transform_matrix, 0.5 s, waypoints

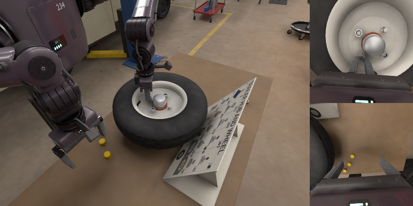R 337 -260 221, -1 1 -100, -25 -97 -1, 110. L 401 60 159, 0 0 -100, 34 -94 0, 18. Base. Camera 624 -442 664, -25 66 -71, 95 32 -4
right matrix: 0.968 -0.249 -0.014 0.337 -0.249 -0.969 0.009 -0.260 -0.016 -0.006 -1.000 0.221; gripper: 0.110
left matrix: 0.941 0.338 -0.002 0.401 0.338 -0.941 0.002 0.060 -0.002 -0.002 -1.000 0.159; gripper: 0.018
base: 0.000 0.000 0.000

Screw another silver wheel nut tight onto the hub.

right matrix: 0.968 -0.249 -0.015 0.338 -0.249 -0.969 0.008 -0.260 -0.016 -0.004 -1.000 0.221
left matrix: 0.721 -0.693 0.001 0.403 -0.693 -0.721 -0.002 0.067 0.002 0.001 -1.000 0.158; gripper: 0.009
